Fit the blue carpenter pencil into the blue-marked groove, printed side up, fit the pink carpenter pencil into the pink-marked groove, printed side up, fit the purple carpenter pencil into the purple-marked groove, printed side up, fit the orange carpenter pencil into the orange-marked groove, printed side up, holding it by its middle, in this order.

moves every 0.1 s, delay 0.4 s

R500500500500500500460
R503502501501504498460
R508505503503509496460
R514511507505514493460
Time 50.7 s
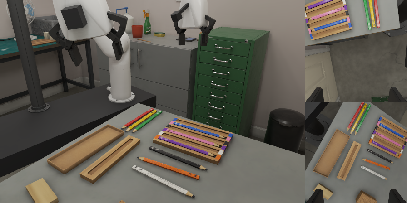C527 R470544384519597516598483488089e355488401 L537555469499598481430513571089e437493517

R521515511507517491463
R524518513507519491500
R526518513507520490500
R526519513507519490500
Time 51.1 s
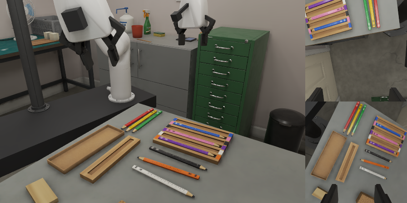C527 R472546385523596516596480481044e354488401 L537555469499598481430513571089e437493517

R526519514507519490500
R527519513507519490500
R526520514507520490500
R526519513507520490500
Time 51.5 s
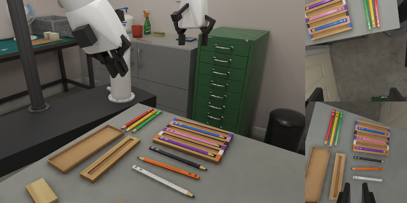C527 R481552389538591517585472456018e354488402 L537555469499598481430513571089e437493517

R526520514507519490500
R527520514506519490500
R526520513506520490500
R526519513507520490500
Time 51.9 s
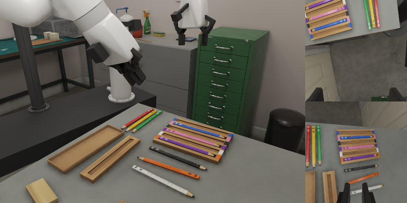C527 R491559393553584513568468434018e358488402 L537555469499598481430513571089e437493517

R526519514507520489500
R526521513507519490500
R525522515507519490500
R526520515507519490500
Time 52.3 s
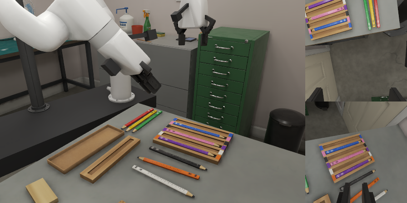C527 R501566398565576505544467417018e365490401 L537555469500598481430513571089e437493517

R525518514506519490500
R527516512506519489500
R526518513506519489500
R526519513506520490500
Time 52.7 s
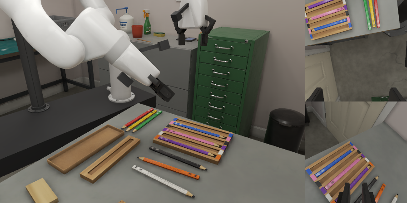C527 R511575403573568494518472406018e377494407 L537555469499598481430513571089e437493517

R524519513506520490500
R524521513506520490500
R523523512506520490500
R522523511506520490500
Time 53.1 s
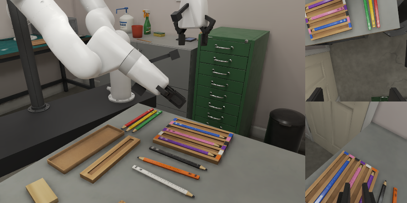C527 R521582407578559481491480402018e387505427 L537555469499598481430513571089e437493517

R520523511506519491500
R517521511505515492500
R513516508503510495500e503548515
R508511504
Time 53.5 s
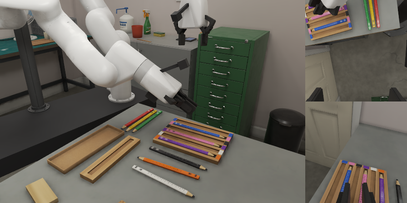C527 R530589411578552465465491407018e393524447 L537555469499598481430513571089e437493517

R503506501500502499500
hold
hold
R500501500
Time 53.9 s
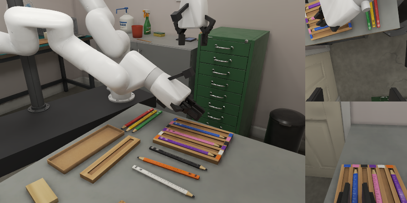C527 R536596415576547455449500414018e395546457 L537555469500598481430513571089e437493517

hold
hold
R500503500
R500507500
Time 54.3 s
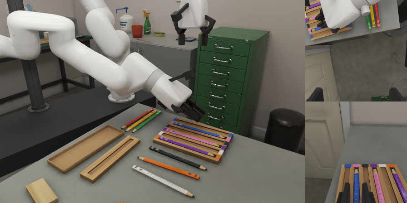C527 R536597415576547454448500415018e395550458 L537555469500598481430513571089e437493517

R500512500
R500514499
R500514500
R500514500
R500512500
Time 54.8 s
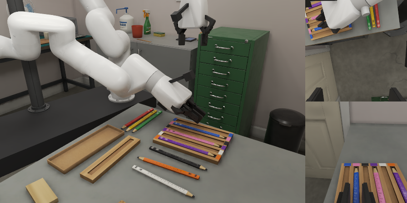C527 R536598415576547454448500415018e395551458 L537555469499598481430513571089e437493517

R500509500
R500506500
R500505501
R500503500
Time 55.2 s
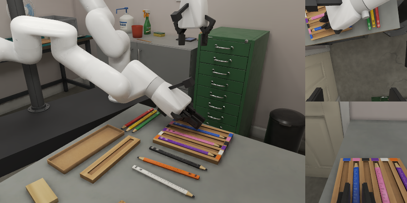C527 R536604415575547454448500415018e396554458 L537555469499598481430513571089e437493517

hold
hold
R500502500500500501492
hold
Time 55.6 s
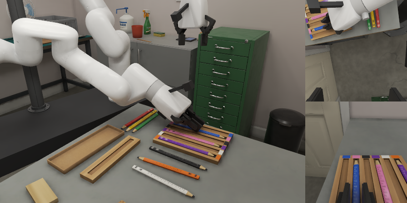C527 R536606415576547454448500415018e396555457 L537555469499598481430514571089e437493517

hold
hold
R499502500500500500496
R499502500500500500496
hold
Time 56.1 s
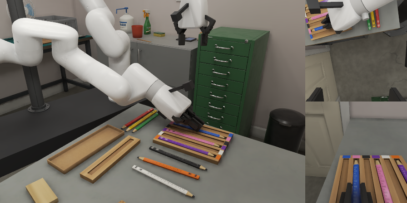C527 R537606415575547454448500415012e396555457 L537555469499598481430513571089e437493517

hold
hold
hold
R500498500
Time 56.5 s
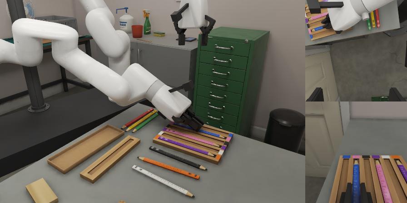C527 R536606415576546454448500415011e396556458 L537555469499598481430513571089e437493517

R500494500
R502489504
R505486509
R508492514
R508498514
R506505509
R503504504
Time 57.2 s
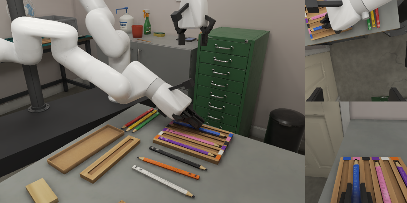C527 R537603416575547454448500415011e396554458 L537555469499598481430513571089e437493517

R501503502500500499500
hold
R500501501
hold
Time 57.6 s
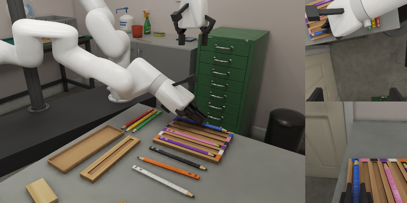C527 R540603420575547454448500415011e396556457 L537555469500598481430513571089e437493517

hold
hold
R500502500
R500503500500500501500
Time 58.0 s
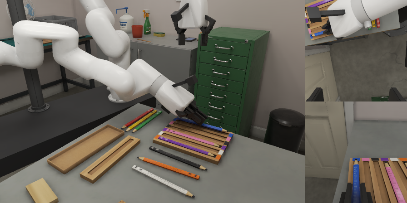C527 R540603421576546454448500415011e396558457 L537555469499598481430513571089e437493517

R500505500
R500505500
hold
R500503500
hold
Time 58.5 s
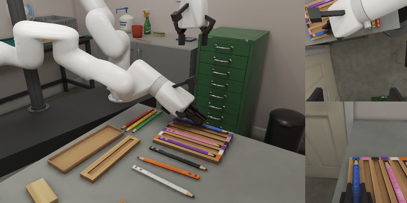C527 R540604421575547454448500415011e397558457 L537555469499598481430513571089e437493517

hold
R500501500500500500510
R500500500500500500506
hold
hold
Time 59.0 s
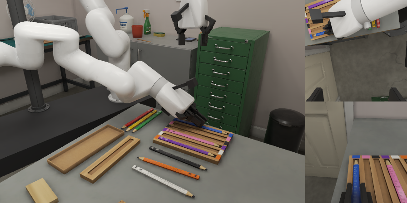C527 R540606421575547454448500415011e397558457 L537555469499598481430513571089e437493517

hold
hold
R500495500
R499490498
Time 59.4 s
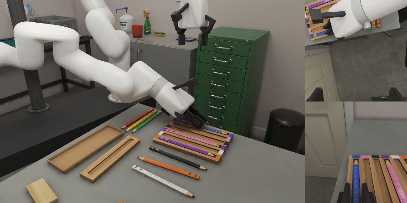C527 R540606421575547454448500415017e397559457 L537555469499598481430513571089e437493517

R495488491
R490490483
R485495476
R484497474
R484500475
R486501477
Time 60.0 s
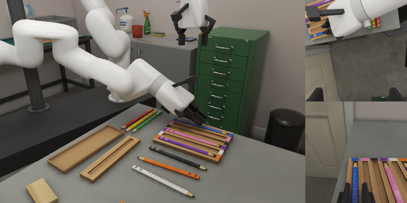C527 R539603420575547454448500415017e396556457 L537555469499598481430513571089e437493517

R489500481
R492502487
R495504492
R498505496
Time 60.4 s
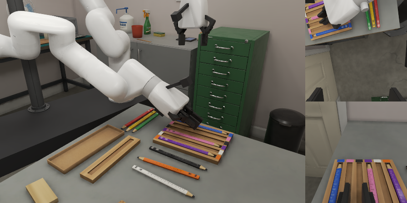C527 R533601411575547454448500415017e395549457 L537555469499598481430513571089e437493517

R500504499
hold
hold
hold
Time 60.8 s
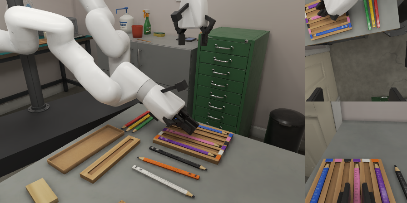C527 R529602405575547454448500415017e395545456 L537555469499598481430513571089e437493517

hold
R501502500
R501505499
R501508499
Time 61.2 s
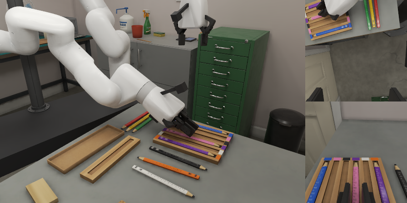C527 R529603405575547454448500415017e396546456 L537555469499598481430513571089e437493517

R500507499
R500505501
R500503500
hold
R501502500
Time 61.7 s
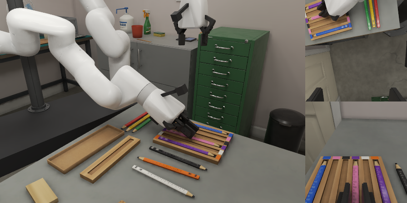C527 R530605404575547454448500415017e396547456 L537555469499598481430513571089e437493517

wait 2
R500502500
R500502500500500500491
R500502500500500500491
hold
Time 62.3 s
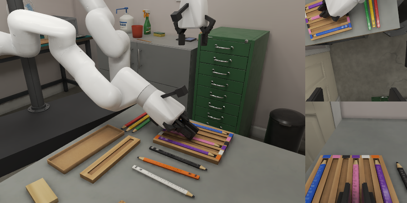C527 R530606405575547454448500415017e396548456 L537555469499598481430514571089e437493517

hold
hold
R500502500500500501496
hold
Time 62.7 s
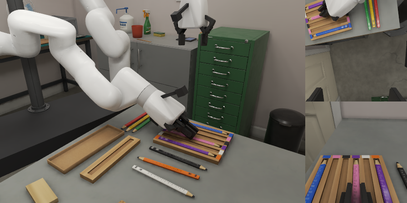C527 R530606405575547454448500415011e396548456 L537555469499598481430514571089e437493517

hold
R499498500
R500494501
R503489506
R508486512
R511490519
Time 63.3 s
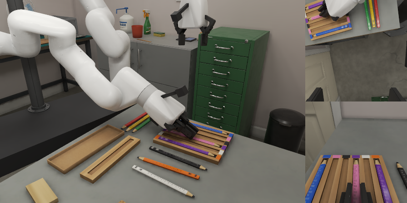C527 R530606405575547454448500415011e396548456 L537555469499598481430514571089e437493517

R512497523
R512500521500500499500
R510502518
R506503510
